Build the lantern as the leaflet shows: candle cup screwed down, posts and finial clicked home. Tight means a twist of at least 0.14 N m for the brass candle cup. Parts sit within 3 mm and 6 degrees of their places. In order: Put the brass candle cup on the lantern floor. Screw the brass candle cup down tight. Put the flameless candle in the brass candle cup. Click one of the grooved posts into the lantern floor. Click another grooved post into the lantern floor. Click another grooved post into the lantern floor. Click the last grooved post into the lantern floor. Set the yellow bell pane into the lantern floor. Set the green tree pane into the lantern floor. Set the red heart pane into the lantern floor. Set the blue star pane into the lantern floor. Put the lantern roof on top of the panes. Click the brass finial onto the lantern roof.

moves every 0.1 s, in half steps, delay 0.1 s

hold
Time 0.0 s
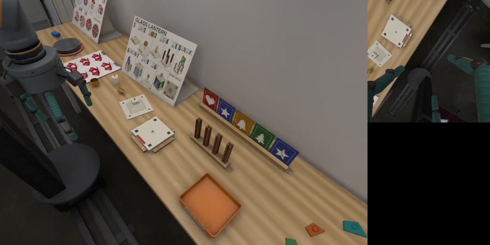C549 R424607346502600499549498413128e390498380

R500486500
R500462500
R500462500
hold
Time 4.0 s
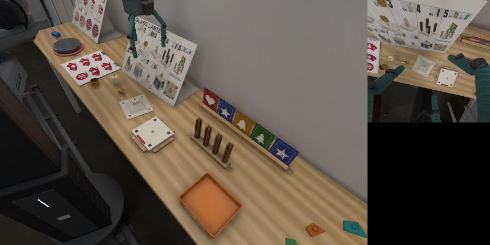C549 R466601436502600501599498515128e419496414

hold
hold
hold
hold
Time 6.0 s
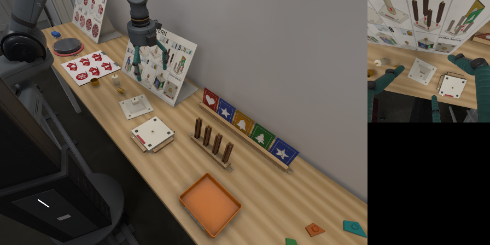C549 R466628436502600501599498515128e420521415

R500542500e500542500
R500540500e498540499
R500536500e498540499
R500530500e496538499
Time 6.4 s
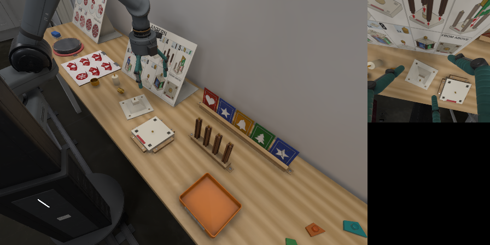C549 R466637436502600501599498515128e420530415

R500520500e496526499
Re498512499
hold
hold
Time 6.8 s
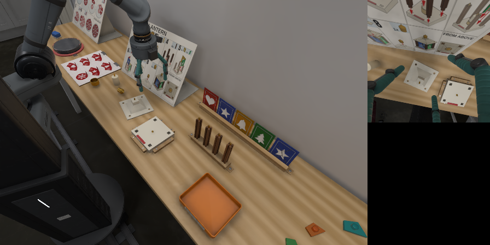C549 R466641436502600501599498515128e419536414

hold
R493504502500500500460
R458510517500504500460
R420516534500506500460
R403518542498508499460
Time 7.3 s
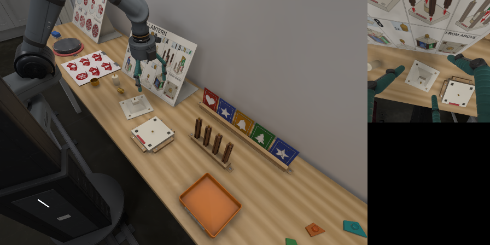C549 R462642437501600502599499514124e417535415

R403520540497508501460
R406520539499508502460
R404520538499508502464
R401520540499506502500
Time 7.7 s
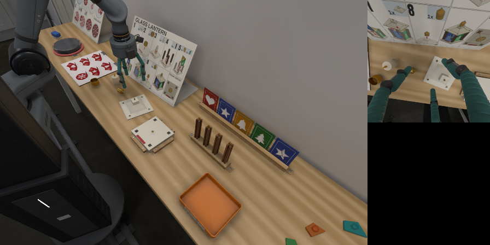C549 R441646446501600501600498507090e404533422

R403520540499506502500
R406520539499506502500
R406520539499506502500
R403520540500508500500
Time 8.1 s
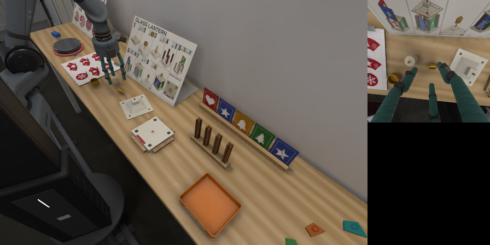C549 R419651455501600501600499502064e391532429

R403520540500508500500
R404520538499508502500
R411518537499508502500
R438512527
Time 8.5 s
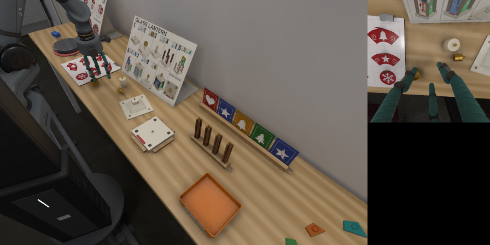C549 R398655463501600500600499496064e379533436

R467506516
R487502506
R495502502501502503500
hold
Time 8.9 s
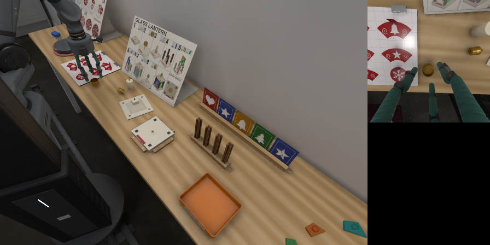C549 R389657467501600500600499494064e373534439

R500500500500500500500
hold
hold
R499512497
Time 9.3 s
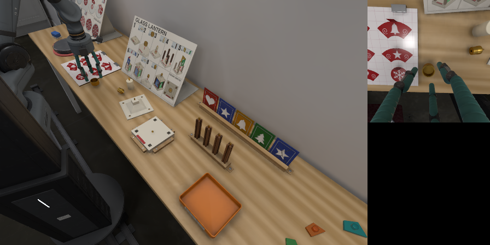C549 R388657467500600500600500494064e373534439

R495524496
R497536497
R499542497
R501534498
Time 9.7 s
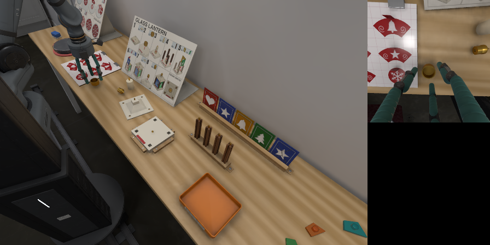C549 R388662467500600500600500494064e374537442

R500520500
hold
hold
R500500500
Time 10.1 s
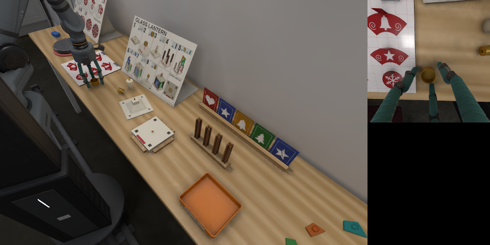C549 R388667467500600500600500493064e376540446

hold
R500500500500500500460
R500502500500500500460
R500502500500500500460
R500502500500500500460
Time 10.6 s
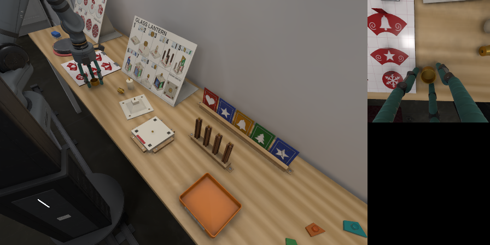C549 R388668467500600500600500494052e376540446

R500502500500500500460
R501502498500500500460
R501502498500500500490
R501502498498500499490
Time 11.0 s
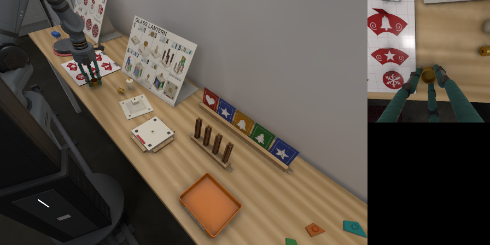C549 R388668467500600501600500494041e376540446

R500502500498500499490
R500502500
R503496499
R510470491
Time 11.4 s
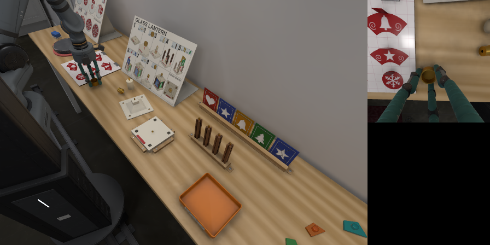C549 R388667467500600500600500494041e376540446

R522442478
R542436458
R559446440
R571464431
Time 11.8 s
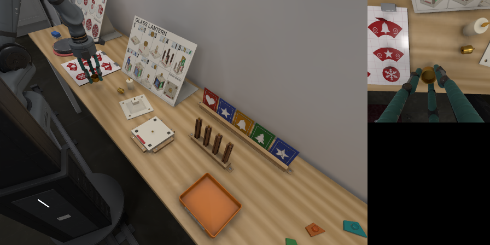C549 R395656460501600500600499494041e376533436

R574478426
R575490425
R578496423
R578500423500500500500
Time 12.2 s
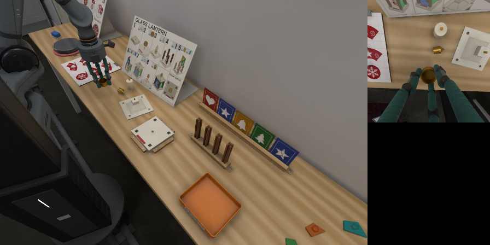C549 R411652444500600500600500494041e384529424

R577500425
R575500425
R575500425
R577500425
